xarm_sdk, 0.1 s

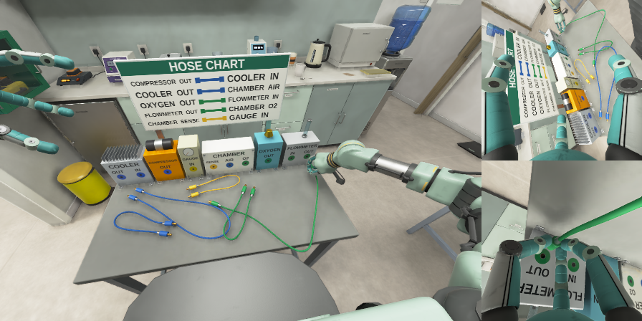R 587 -410 907, 55 9 -83, 0 99 11, 8, tips 0 -25 145, 6 2 147, -4 1 147. L 444 270 1330, 24 -79 -56, -93 -1 -38, 142, tips 0 82 147, 71 -41 147, -71 -41 147. Base. Camera 107 -14 1483, 70 -11 -70, -15 -99 0
right.set_servo_cartesian([586.8, -409.7, 906.9, 172.4, 33.3, 175.9])
right.set_gripper_position(46)
right.move_thumb(0.0, -24.9, 145.5)
right.move_index(5.7, 2.2, 147.2)
right.move_middle(-4.3, 1.3, 147.3)
left.set_servo_cartesian([444.2, 269.6, 1329.8, -145.9, -47.7, -115.7])
left.set_gripper_position(850)
left.move_thumb(0.0, 82.0, 146.6)
left.move_index(71.1, -41.0, 146.5)
left.move_middle(-71.1, -41.1, 146.5)
base.move(0.0, 0.0, 0.0)

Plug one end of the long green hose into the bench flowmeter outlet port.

right.set_servo_cartesian([586.4, -407.9, 907.1, 172.4, 33.3, 175.9])
right.set_gripper_position(146)
right.move_thumb(0.0, -4.7, 136.1)
right.move_index(-23.3, -13.8, 123.2)
right.move_middle(25.5, -14.7, 122.1)
left.set_servo_cartesian([443.7, 269.7, 1329.9, -145.8, -47.7, -115.8])
base.move(-0.2, 0.1, 0.0)
